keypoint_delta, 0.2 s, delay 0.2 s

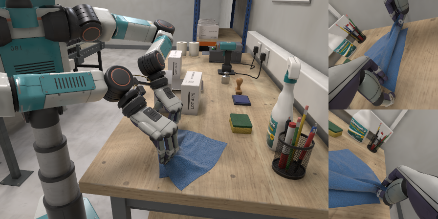R 5 365 508, 13 99 -6, 88 -14 -45, 0, tips 22 42 121, 21 57 122, 4 55 123, -12 56 119, -28 57 107. L 3 402 725, -14 99 5, -77 -14 62, 30, tips 18 -10 122, 21 -55 121, 4 -54 122, -13 -56 119, -28 -57 107. Camera 1319, 0 42 91, 100 0 0

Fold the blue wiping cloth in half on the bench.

R499500499t500503499i500499500m500500500r500500500l500500500 L534473488505504489520498492t500501500i500499501m500499501r500499500l500500500
